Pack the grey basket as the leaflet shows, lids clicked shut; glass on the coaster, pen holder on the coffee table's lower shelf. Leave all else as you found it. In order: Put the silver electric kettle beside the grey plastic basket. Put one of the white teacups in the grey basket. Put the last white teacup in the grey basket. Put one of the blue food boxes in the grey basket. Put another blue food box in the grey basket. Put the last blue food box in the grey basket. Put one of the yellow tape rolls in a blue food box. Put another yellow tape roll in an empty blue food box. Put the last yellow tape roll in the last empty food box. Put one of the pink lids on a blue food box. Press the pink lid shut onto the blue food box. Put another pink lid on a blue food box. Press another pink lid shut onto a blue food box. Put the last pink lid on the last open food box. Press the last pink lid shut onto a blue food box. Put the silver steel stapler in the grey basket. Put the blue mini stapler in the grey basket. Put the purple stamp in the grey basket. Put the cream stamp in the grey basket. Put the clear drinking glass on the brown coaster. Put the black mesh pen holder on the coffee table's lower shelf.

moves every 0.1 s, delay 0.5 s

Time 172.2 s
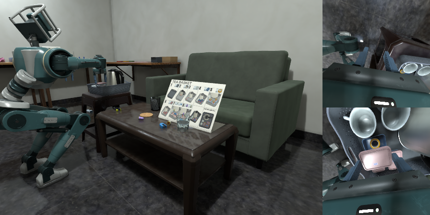C516 R359559669499600500567500574087e385512598 L292552659500600500567500575045e218513663

hold
hold
R500500500500500500490
R500502500500500499490
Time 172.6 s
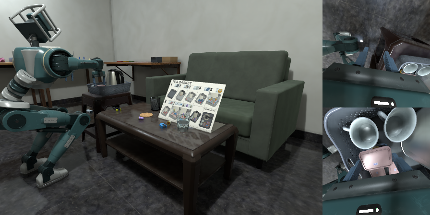C516 R355566673500600500567500574087e378514601 L292552659500600500567500575045e218513663

R500504500500500499490
R500504500
R500504500
R500505500
R500505500
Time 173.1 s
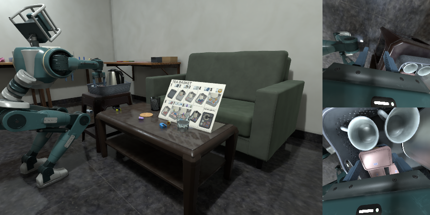C516 R355568672500600500567500574087e378516601 L292552659500600500567500575045e218513663

R500505500
R500505499
R500505499
R500504500
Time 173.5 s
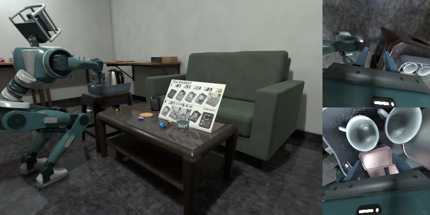C516 R355569672500600500567500574086e378516601 L292552659500600500567500575045e218513663

R500504500
R499504500500500500510
R500503500500500500506
hold
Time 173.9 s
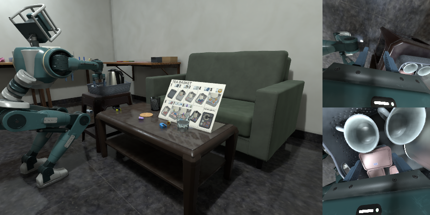C516 R355572672500600500567500574086e378518601 L292552659500600500567500575045e218513663

hold
hold
hold
hold
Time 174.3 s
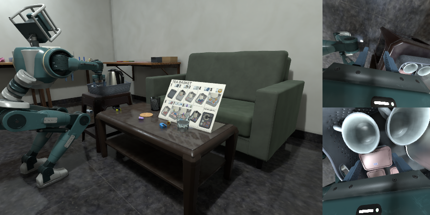C516 R355574672500600500567500574091e377519601 L292552659500600500567500575045e218513663

hold
hold
R500498500
R500497500
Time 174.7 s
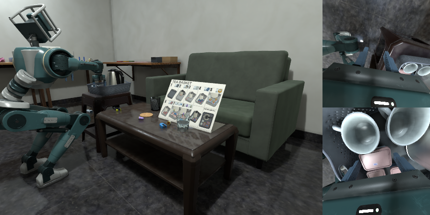C516 R355574672500600500567500574092e377519601 L292552659500600500567500575045e218513663

R500496500
R500496500
R500496501
R500496501
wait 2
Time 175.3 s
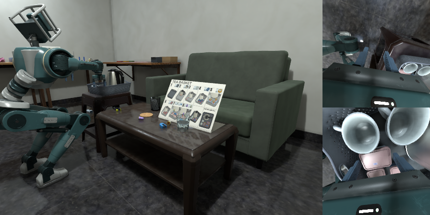C516 R355573672500600500567500574092e378518601 L292552659500600500567500575045e218513663

R500500499500500500464
hold
R500500500
hold
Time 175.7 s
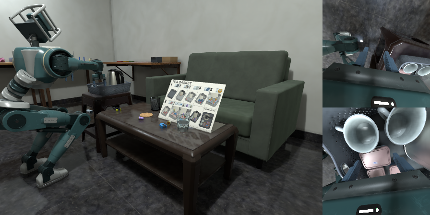C516 R355571673500600500567500574092e377517601 L292552659500600500567500575045e218513663

hold
hold
R500501500
R500503500
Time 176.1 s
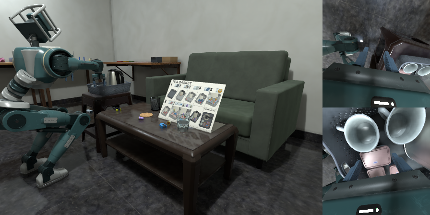C516 R355571672500600500567500574083e378517601 L292552659500600500567500575045e218513663

R500504500
R500504500
R500505500
R500505500
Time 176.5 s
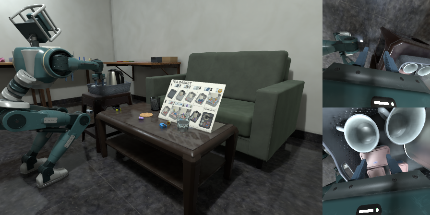C516 R355571672500600500567500574056e378517601 L292552659500600500567500575045e218513663

R500505500
R500506500
R500507500
R500509500
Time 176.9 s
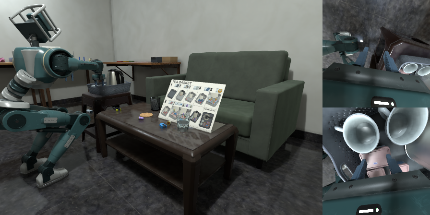C516 R355573672500600500567500574056e377518601 L292552659500600500567500575045e218513663

R500511500
R500513500
R500515500
R500513499
R500510499
R500507499
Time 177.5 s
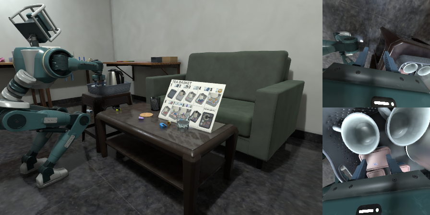C516 R355574672500600500567500574056e377519601 L292552659500600500567500575045e218513663

R500505499
R500502500
R500500500
R500498500
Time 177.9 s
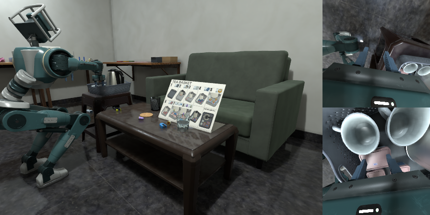C516 R355574673500600500567500574056e377519601 L292552659500600500567500575045e218513663

R500495500
R500494500
hold
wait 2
R501489499
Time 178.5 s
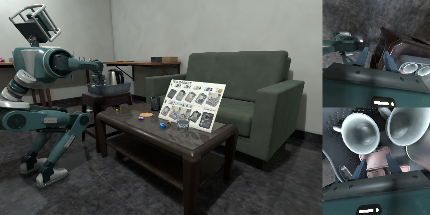C516 R355573672500600500567500574056e377519601 L292552659500600500567500575045e218513663

R502477498
R505464495
R510457489500500500540
R519457478500495500540
R528464468500489500540
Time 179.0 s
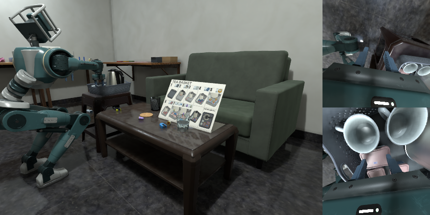C516 R355572672500600500567500574056e377518601 L292552659500600500567500575045e218513663

R535478461499480500537
R539490456499472500500
R541501454499467500500
R540508454499464501500
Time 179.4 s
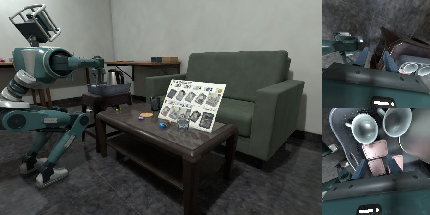C516 R357558670501600500567499574058e382511599 L292552659500600500567500575045e218513663

R539514455499462501500
R539518456499460500500
R538524457499460500500
R536529460499462500500
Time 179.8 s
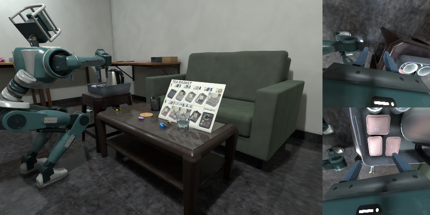C516 R372546653501600501543499590094e401507586 L292553659500600500567500575045e218513663

R532537464499466500500
R528543468500470500500
R521550476500477500500
R514555483500484500500
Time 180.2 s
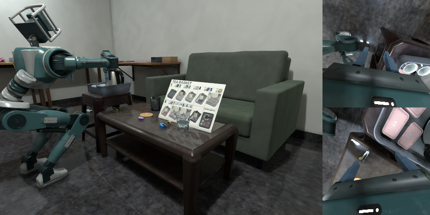C516 R389551634500600501487499599104e417511565 L292552659500600500567500575045e218513663

R508553491500491500500
R504547496
R501536500
R500524500
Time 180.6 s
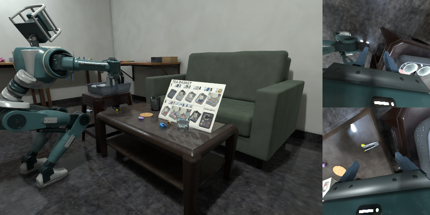C516 R404567617500600501439499579104e423518545 L292552659500600500567500575045e218513663

R500511500
hold
hold
hold
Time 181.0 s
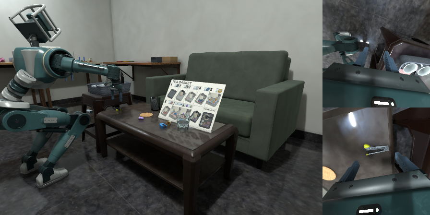C516 R408590612499600500427499569104e423526539 L292552659500600500567500575045e218513663

hold
R499508501499501499500
R498515502
R498519502500501500500
R499519501
R499517500
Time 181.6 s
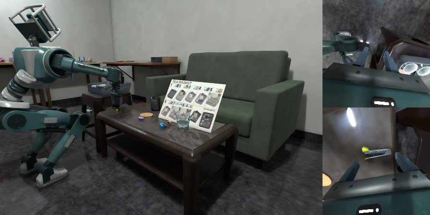C516 R408596612500600500428499569104e422529540 L292552659500600500567500575045e218513663

R499513500
R500508500
hold
hold
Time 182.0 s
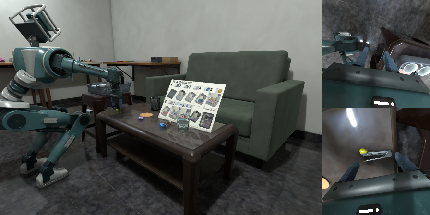C516 R407602613500600500429500570104e421531541 L292552659500600500567500575045e218513663

R500499500500500500497
hold
R500500500500500500497
hold
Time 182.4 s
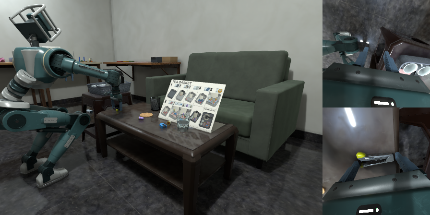C516 R407608613500600500429500570104e421534542 L292552659500600500567500575045e218513663

R500500500500500500497
hold
R500500500500500500497
hold
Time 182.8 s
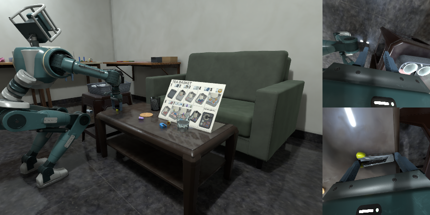C516 R407608613500600500429500570101e421534542 L292552659500600500567500575045e218513663

R500500500500500500497
hold
hold
hold
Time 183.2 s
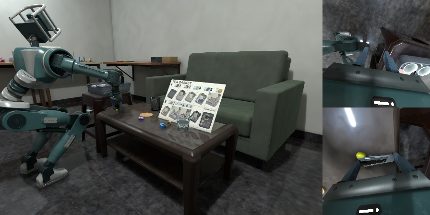C516 R407608613500600500429500570095e421534542 L292552659500600500567500575045e218513663

R498490500 L511499504503506499497
R495479499500502501500 L523497508507514497500
R483470496499506504500 L533496510511523495500
R468466493498511507500 L539495509515530492497
R455465491497518512500 L542494505516535489500
R446464490498524517500 L541493500515537486497e507501501
R442463493500529521500 L540493494512537484500e499502499
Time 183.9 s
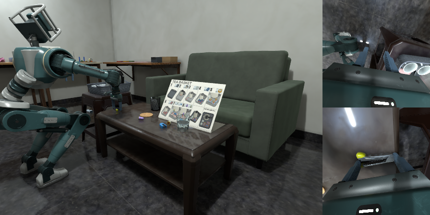C516 R407606613500600500429500570092e421533542 L294552660501600501569498572045e220513664

R442463499502533523500 L538492487510537482500
R444461510505534524500 L535493479508538481500
R448457521508534523500 L532491473505537480500
R456457534510533521500 L527491467502535480500
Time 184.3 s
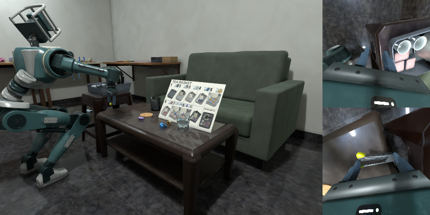C516 R394592610489599499442495581092e422530540 L310550663517597518591478534039e229514667

R464458543512531519500e499502514 L522491464500531482500
R471462545512525515500 L515493467498523487500
R477469543510519511500 L509495475498515492500
R483482534507513507500 L504497487499508496500
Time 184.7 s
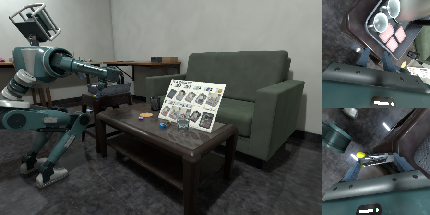C516 R369575610460591515490480597092e422529535 L327547658551585514585453476036e228516666

R489495523504507504500 L501499496
R494500512
L500501500
hold
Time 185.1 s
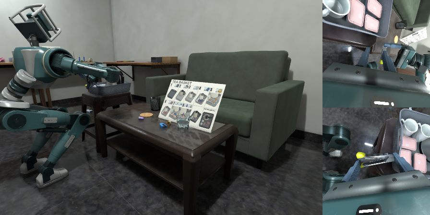C516 R353558627452573548539469586092e422530540 L337543643571569487552436444036e226522665

hold
L507507498
L514513497499500500500
L515514496e514506503
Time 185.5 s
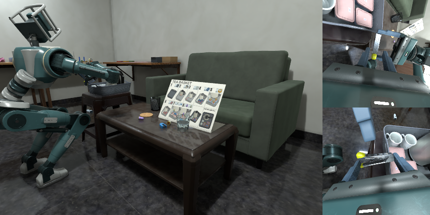C516 R347553638454567559552467579092e419532549 L338542640572567481546434441036e227523665

L514513496e513504503
L514512497
L512511498
L506506498
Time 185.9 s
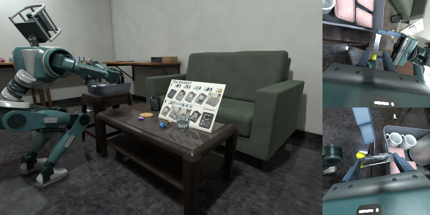C516 R347553638454566559552466578092e419532549 L339544640572567481546434441036e228523665

R500500500 L502502499
hold
L500500500500500500497
hold
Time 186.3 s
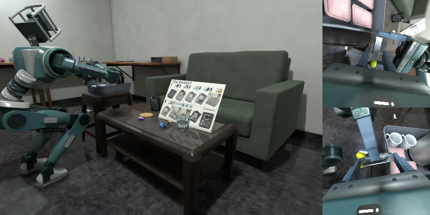C516 R347553638454566559552466578092e419532549 L346550638572567480546433441036e234526667

L500500500500500500497
hold
L500500500500500500497
hold
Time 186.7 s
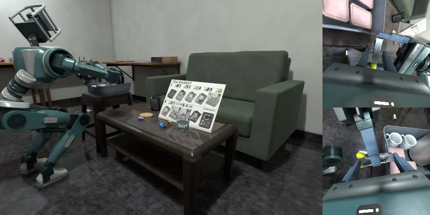C516 R347553638454566559552466578092e419532549 L348551638572567481546433441036e236527667

L500500500500500500497
hold
L500500500500500500497
hold
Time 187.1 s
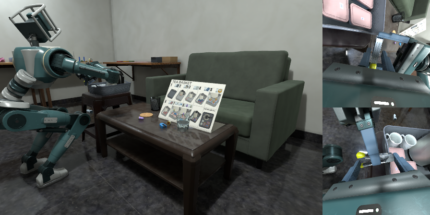C516 R347553638454566559552466578092e419532549 L348551638572567481546433441030e236527667

L500500500500500500497
hold
L500499500500500500497
hold
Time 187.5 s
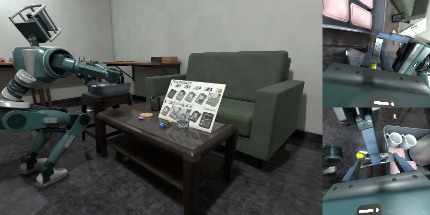C516 R347553638454566559552466578092e419532549 L348551638572567481546433441024e236527667

hold
hold
R500501500500500500510
hold
hold
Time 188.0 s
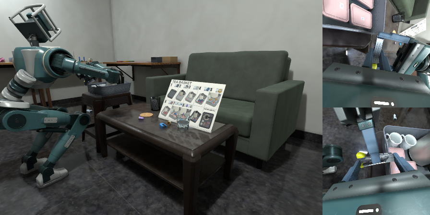C516 R347553638454566559552466578092e419532549 L348551638572567481546433441018e236527667

hold
R502496497
R507490492
R511485486
R514482483
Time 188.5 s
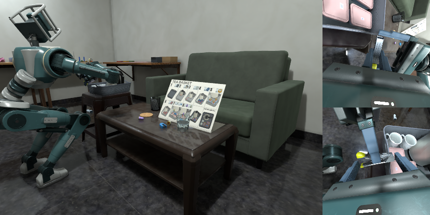C516 R347553638454566559552466578102e419532549 L348551638572567481546433441018e236527667

R520486478497500497500
R528497472491500493500
R536506465485500488500 L496500505500496500500
R542510460478500483500 L488499514501489502500
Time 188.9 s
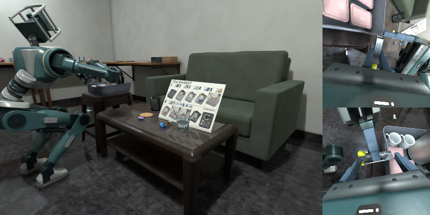C516 R349550635454566559552466578102e420531547 L348551638572567481546433441018e236527667

R546510456474500480500 L480498522501480505500
R548510455473500479500 L474498529500470508500
R545509457475500480500e502483495 L471498532499464509500
R540507462479500484500 L471498532498460510500
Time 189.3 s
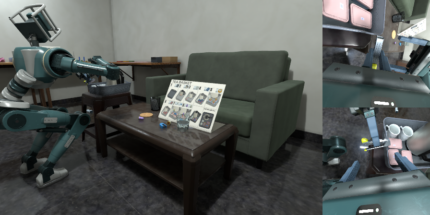C516 R360547624459575553550470581102e423525537 L347551638572567481546433442018e236527667

R532505470485500488500 L471498530496459510500
R523504479490500492500 L472499528495459509500
R513502488495500496500 L472499526493458508500
R506501495 L472499524492458508500
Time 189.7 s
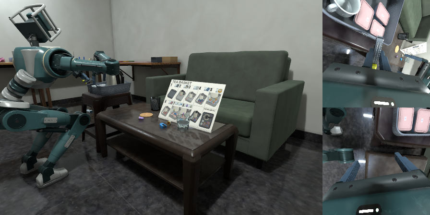C516 R379551605485597521544488589102e425517532 L338551649568573507570439462018e230524666

R501501499499500499500 L473498521491459507500
L474499519490459505500e510485503
L475499519490458503500e500472503
R500500500e500501501 L475498518489458501500e495467500
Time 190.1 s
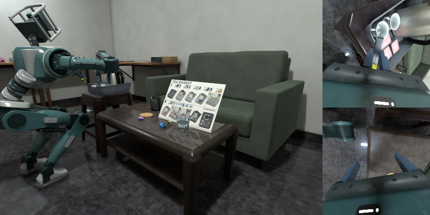C516 R392553593500600501543499590102e425514528 L325550661543583537585449516018e232521667

Re500501500 L475498517489459499500e491476498
L476497517490459498500e489483497
L476498518490459497500e486487496
L477498518491459495500
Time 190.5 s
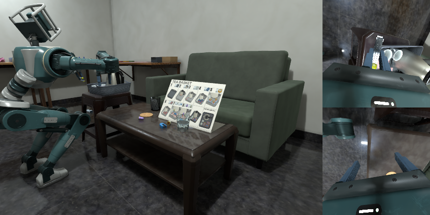C516 R392553593501600500542500591102e425513527 L313550671510591541560462570018e237517669

L477497519492459493500
L476497521493459492500
L476497523495461491500
L476497524496464491500
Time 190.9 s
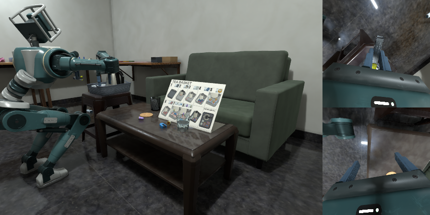C516 R392553593501600500542500591102e425514527 L302549679490596524504476597018e234506668

L477497522498470493500
L482497518499479495500
L489498512500488497500e492496496
L495500505e496497498
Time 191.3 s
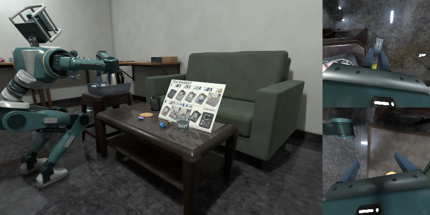C516 R392553593501600500542500591102e425514528 L292548688491599505444491582018e226506666

hold
hold
L500499500500500500500
B500499500
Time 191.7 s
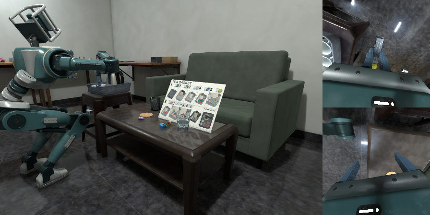C516 R392553593501600500542500591102e425514528 L283546697500600500416500554018e218507662

B499496498
B499491496
B498487495
B497483493
B496479491
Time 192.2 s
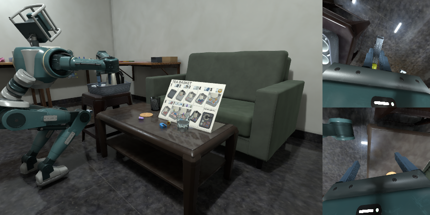C516 R392553593501600500542500591102e425514527 L282546697501600500414500552018e217507662

B496475490
B495471489
B495469487
B494467486
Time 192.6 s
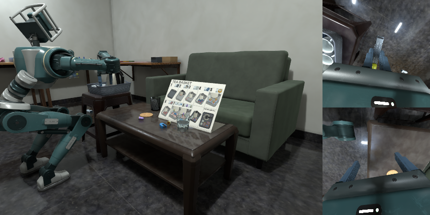C516 R396553589501600500544500590102e427514524 L287546694501600500415500553018e220507660

B494465486
B494464485
B494464485
B493464485
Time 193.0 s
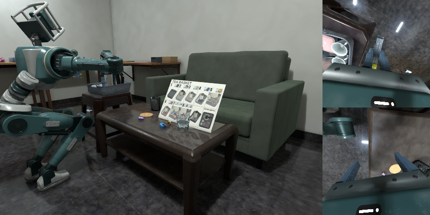C516 R406553577501600500547500589102e434514512 L300546686501600500417500556018e232507655

B493464485
B494464485
B495466486
B495468487
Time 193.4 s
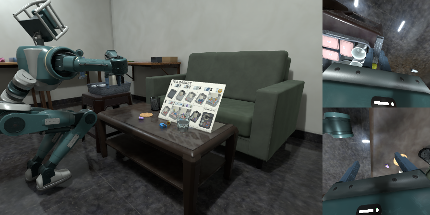C516 R418553561501600500551500586102e444514495 L318546675501600500420500559018e248507647

B495471488
B495474489
B496478491
B497481492
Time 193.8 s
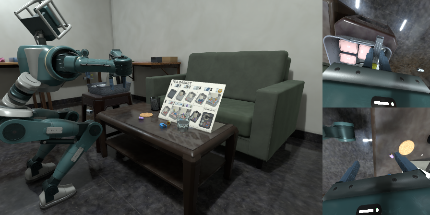C516 R431553544501600500554500584102e453514477 L335546662501600500422500563018e264507637

B498485494
B498489496
B499494497
hold
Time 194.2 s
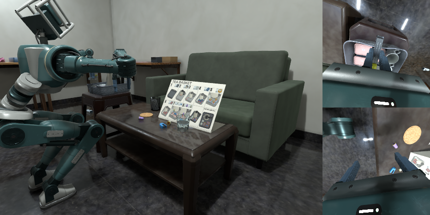C516 R439553530501600500557500582102e460514462 L349546652501600500425500566018e277507629

hold
hold
hold
R509507499500497500497 L500498509
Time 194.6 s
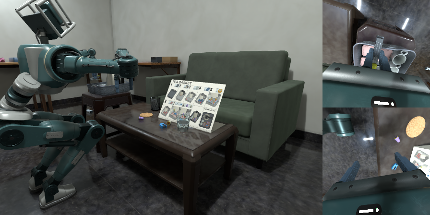C516 R443553523501600500559500581102e463514453 L355546647501600500426500567018e284507625

R519514497500493500500 L500496521
R530522496500488500497 L500498533
R539528495500482500500 L500503541
R545534494500476500497 L500517543
